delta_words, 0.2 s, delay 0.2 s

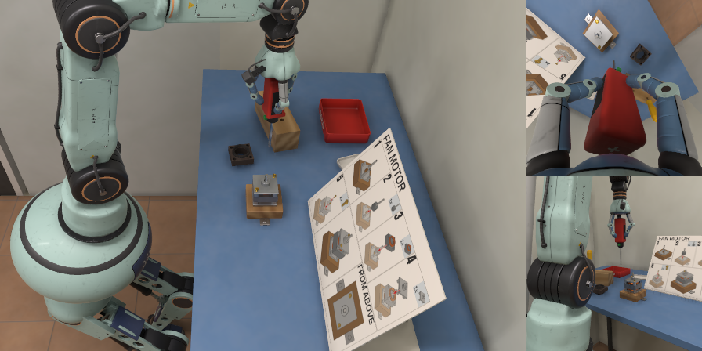R 72 714 871, 1 100 3, -31 -2 95, 40, tips 0 -26 145, 26 13 146, -26 13 146. Base. Camera 998, 5 74 67, 100 -7 0

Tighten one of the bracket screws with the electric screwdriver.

R left 22 down 21 near 87 tipaway 0 close 15t500522489i467484480m533485481
